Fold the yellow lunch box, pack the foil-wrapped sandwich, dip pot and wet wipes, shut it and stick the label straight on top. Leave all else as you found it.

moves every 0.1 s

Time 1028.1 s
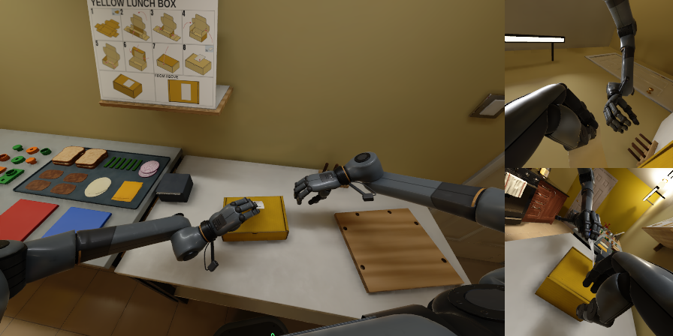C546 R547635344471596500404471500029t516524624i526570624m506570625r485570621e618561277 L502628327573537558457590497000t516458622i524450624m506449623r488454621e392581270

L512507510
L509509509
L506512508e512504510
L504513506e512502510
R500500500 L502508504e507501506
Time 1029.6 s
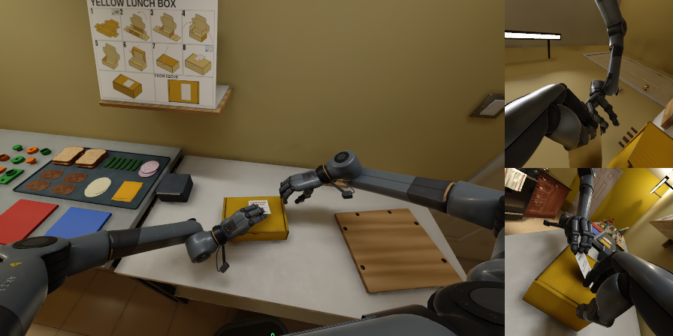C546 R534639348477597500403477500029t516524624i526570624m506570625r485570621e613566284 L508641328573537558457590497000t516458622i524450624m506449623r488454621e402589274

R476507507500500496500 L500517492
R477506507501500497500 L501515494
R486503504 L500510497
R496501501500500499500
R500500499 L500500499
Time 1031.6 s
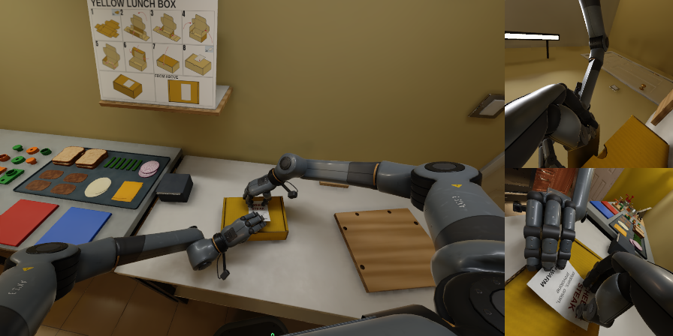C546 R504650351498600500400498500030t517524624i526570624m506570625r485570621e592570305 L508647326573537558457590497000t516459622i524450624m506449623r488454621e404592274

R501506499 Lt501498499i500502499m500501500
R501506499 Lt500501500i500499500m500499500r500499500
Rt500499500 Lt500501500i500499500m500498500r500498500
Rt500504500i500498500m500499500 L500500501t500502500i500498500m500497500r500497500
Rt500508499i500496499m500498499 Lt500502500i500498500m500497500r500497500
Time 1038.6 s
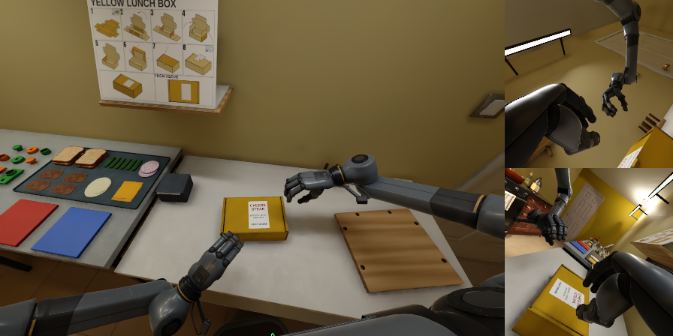C546 R536627340457590500410457500030t517524624i526570624m506570625r485570621e619563274 L488634301552537577460590484015t517469624i525438625m506438625r486438621e383586246

hold
hold
hold
hold
hold
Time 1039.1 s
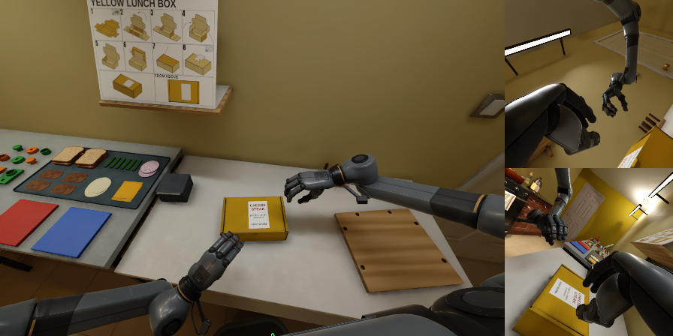C546 R536627340457590500410457500030t517524624i526570624m506570625r485570621e619563274 L488634301552537577460590484015t517469624i525438625m506438625r486438621e383586246

hold
hold
hold
hold
hold
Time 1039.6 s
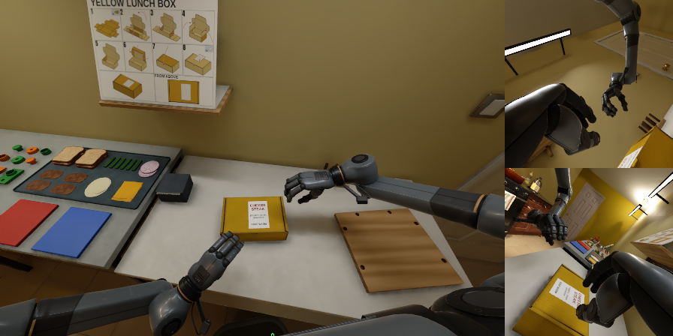C546 R536627340457590500410457500030t517524624i526570624m506570625r485570621e619563274 L488634301552537577460590484015t517469624i525438625m506438625r486438621e383586246

done
